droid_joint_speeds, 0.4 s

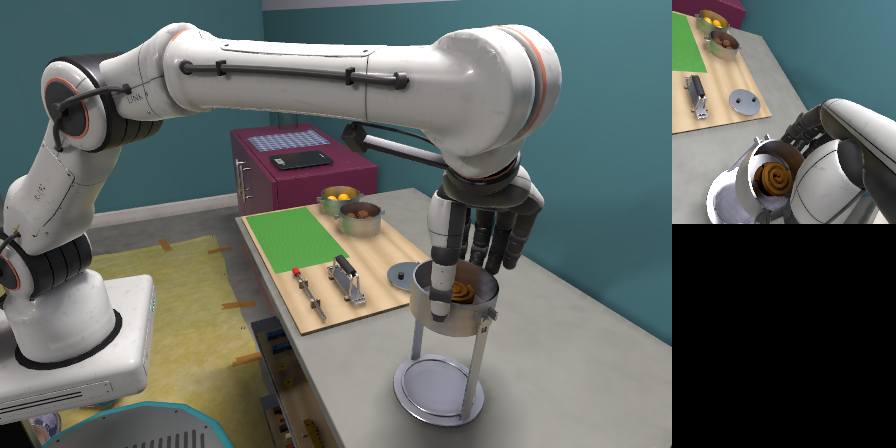R joints 41 37 53 4 105 -119, 631 -325 203, 0 0 -100, 72 69 0, 103, tips 21 5 176, 30 130 178, 5 129 178, -18 125 172, -38 122 156. Torso joints 374. Base. Camera 348 -704 508, 27 85 -45, 95 -30 0

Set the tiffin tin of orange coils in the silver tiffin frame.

[0.00, 0.00, 0.42, 0.23, -0.45, -0.05, 0.35, 0.000, 0.000, 0.000, 0.000, 0.000, 0.000, 0.000, 0.000, 0.000, 0.000, 0.000, 0.000, 0.000, 0.000, 0.000, 0.000, 0.000, 0.000, 0.000]
